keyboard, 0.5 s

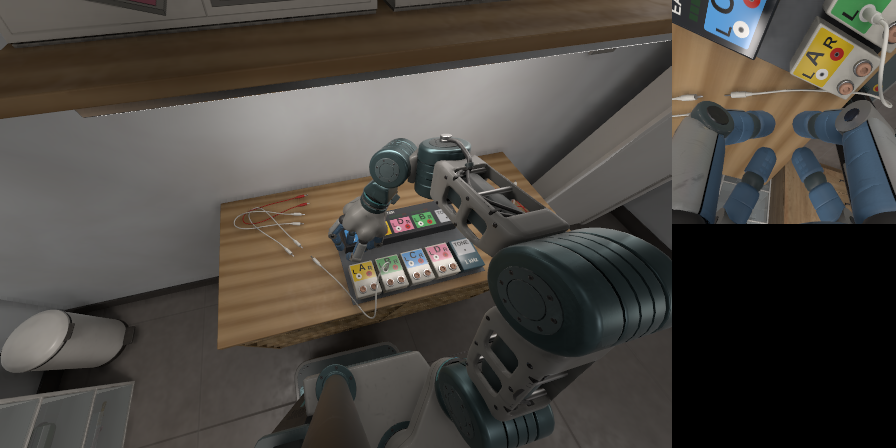R 38 534 238, -25 95 -19, -4 -21 -98, 29, tips 0 -24 158, 24 0 157, 0 24 157, -24 0 157. Base. Head 78 60. Camera 698, 0 87 50, 100 0 0

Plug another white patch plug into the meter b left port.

> a67 f34 w9 i11 q28 l5 x1
